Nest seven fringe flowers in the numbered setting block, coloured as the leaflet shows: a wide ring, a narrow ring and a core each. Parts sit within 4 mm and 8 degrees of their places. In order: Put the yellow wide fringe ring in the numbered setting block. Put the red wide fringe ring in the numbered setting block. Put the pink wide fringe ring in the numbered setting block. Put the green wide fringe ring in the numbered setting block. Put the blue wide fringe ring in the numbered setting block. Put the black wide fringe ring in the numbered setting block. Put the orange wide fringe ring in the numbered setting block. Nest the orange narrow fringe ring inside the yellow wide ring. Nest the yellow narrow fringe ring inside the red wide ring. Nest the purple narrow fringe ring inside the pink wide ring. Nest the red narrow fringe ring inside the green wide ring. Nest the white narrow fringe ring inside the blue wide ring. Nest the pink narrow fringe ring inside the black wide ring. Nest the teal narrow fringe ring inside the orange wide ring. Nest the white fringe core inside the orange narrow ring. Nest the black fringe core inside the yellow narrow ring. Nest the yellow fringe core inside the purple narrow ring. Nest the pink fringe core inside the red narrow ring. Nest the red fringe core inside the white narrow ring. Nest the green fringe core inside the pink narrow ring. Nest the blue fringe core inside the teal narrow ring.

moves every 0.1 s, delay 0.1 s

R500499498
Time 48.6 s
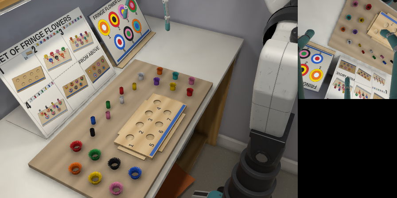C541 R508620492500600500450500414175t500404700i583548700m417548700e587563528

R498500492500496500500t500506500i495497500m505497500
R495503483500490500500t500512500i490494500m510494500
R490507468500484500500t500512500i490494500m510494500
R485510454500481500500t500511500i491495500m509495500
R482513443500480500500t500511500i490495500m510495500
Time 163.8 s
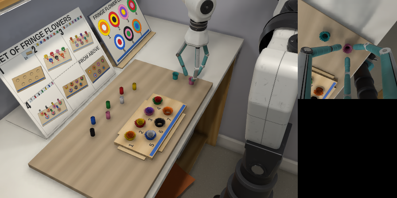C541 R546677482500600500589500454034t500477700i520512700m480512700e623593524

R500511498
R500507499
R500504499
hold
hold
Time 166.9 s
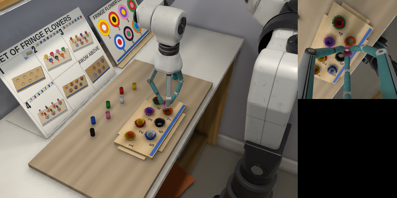C541 R518669431501600501589500454016t500485699i512507699m487507700e552581510

R491508480
hold
hold
hold
hold
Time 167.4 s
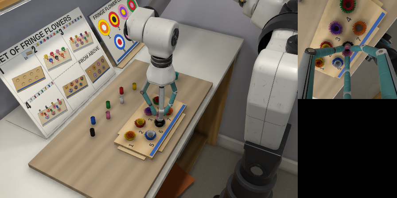C541 R514672422500600500589500454016t500485699i512507699m487507700e543583504

R500504498
R500508498
R500511498
R499511499
R500509499
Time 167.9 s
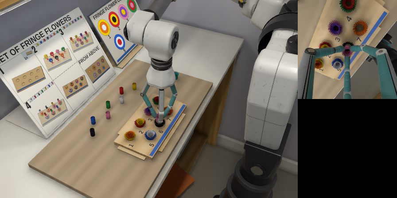C541 R514675422500600500589500454016t500485699i512507699m487507700e542584504

R500507499
hold
R500502498
hold
hold
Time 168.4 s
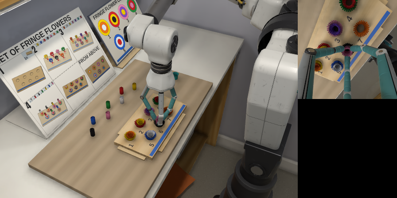C541 R513677422500600500589500454016t500485699i512507699m487507700e542586503

hold
Rt500503499i497498499m505498498
Rt500501500i499499500m502499500
Rt500499500i501500500m499500500
Rt500498500i501501500m499500500
Rt500498500i501501500m498501500
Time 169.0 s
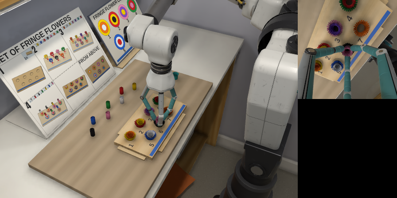C541 R513677422500600500589500454018t500485699i514507700m487508700e542586503

Rt500498500i502501500m498501500
Rt500495500i505503500m494503500
Rt500495500i505503500m495503500
Rt500496500
Ri502501500
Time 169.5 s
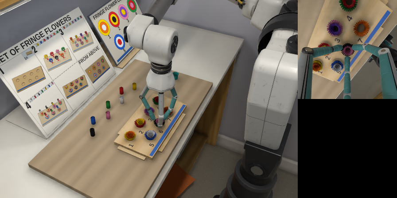C541 R513677422500600500589500454030t500479699i518511700m481511700e542586503

R501498499
R501490502e506492504
R503481507
R507477523
R512478539
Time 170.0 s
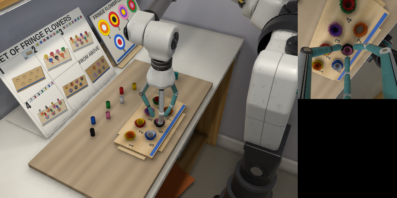C541 R514674423500600500589500454033t500477699i520512700m480511700e543584504

R516484554
R518490561
R518495564e574505534
R518498565e576505529
R519500565
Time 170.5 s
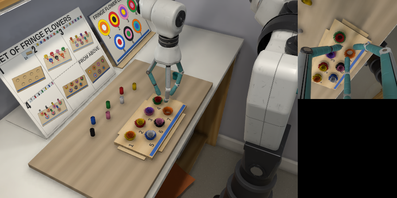C541 R520669446500600499589500454033t500477699i520512700m480511700e566583518

R519502564
R519504564
R518506564501501500500
R518508563
R517511559
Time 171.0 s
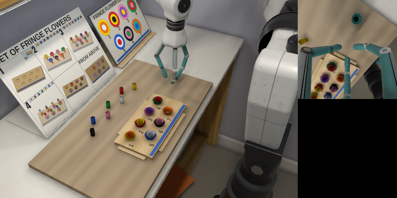C541 R526671473500600499589500454033t500477699i520512700m480511700e595587525

R514513548
R510514535
R506510520
hold
hold
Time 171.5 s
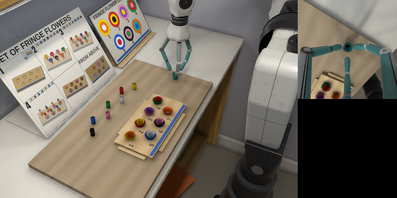C541 R531676490500600500589500454033t500477699i520512700m480511700e611591526

hold
hold
R500505498
R501510499e502500500
R501513499
R500511499
